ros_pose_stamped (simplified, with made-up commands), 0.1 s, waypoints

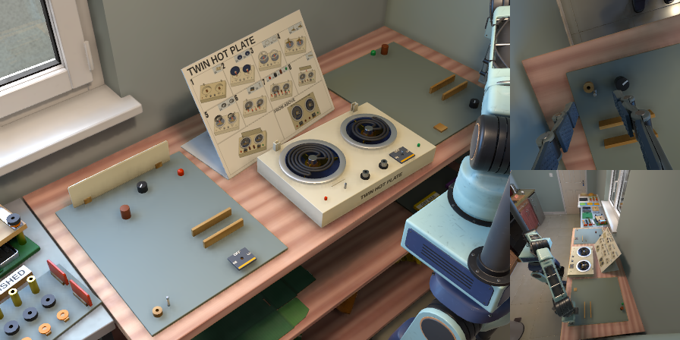R 381 -581 101, 0 1 -100, 1 100 1, 57. Base. Camera -357 913 1085, 58 -47 -67, -64 -77 -1
pose: {position: {x: 0.3805, y: -0.5808, z: 0.1007}, orientation: {x: -0.005, y: -1.000, z: -0.003, w: 0.001}}
gripper: {position: 0.0571}
base: {forward: 0.0000, left: 0.0000, turn_left: 0.000}

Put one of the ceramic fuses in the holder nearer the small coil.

pose: {position: {x: 0.3814, y: -0.5813, z: 0.0983}, orientation: {x: -0.005, y: -1.000, z: 0.002, w: -0.001}}
base: {forward: -0.0001, left: 0.0007, turn_left: 0.000}
